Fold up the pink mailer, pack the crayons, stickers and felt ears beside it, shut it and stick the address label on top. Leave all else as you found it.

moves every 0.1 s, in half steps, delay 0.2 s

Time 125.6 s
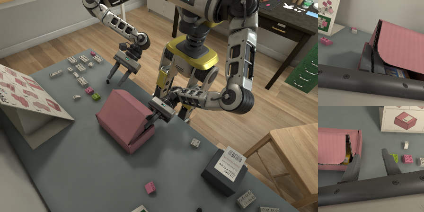C552 R455640388445559441418475551045e429590463 L491651339436503424424493564002e566606338

R497486495530480497505
R500486494530480497500
R501486494530480497505
R504486493530480497500
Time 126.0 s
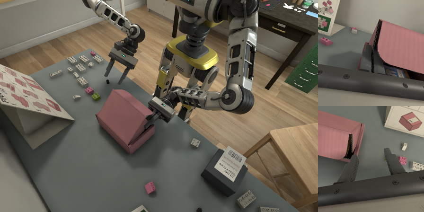C552 R455637388455573448411467531055e427580463 L491651339436503424424493564002e566606339

R504488491530480497505
R504490491530480497500
R507490489526478496505e508468475
R510490486523474498500
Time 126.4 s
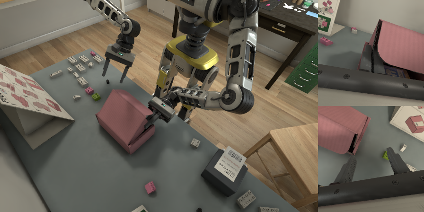C552 R456634386464584459407465509065e427573460 L491651339436503424424493564002e566606339

R513492483521472497505
R515494481519470497500
R518494480517470496505
R518494480519470497500
